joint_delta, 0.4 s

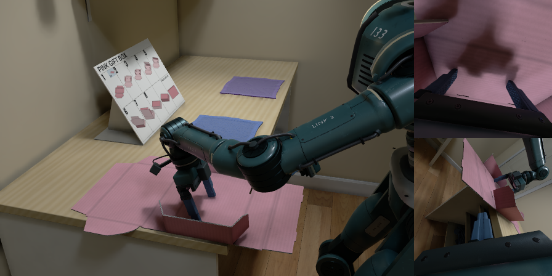R joints -10 51 -50 110 -164 -13 -62, 302 -93 796, 55 80 -25, 41 -1 91, 0. L joints 60 20 -72 63 74 -98 38, 482 142 817, -32 1 -95, -3 -100 0, 110. Torso joints 428. Base. Camera 221 987 1441, 25 -86 -44, -96 -27 -2

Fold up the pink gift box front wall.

R602477385381533331361500 L496498497490495510494501 B500500500
